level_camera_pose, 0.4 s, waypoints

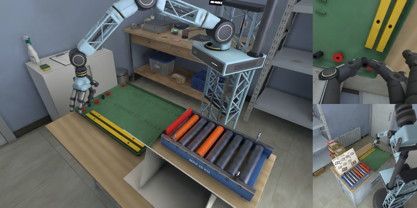R -422 644 886, -3 100 -4, -40 -5 -92, 9, tips 0 -18 175, 30 97 175, 0 15 178, -30 99 175. Base. Camera 715, 0 60 80, 100 0 0
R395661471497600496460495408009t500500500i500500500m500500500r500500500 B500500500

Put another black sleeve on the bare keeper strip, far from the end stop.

R402636469498600496460495408000t500525487i500499501m500459476r500499500
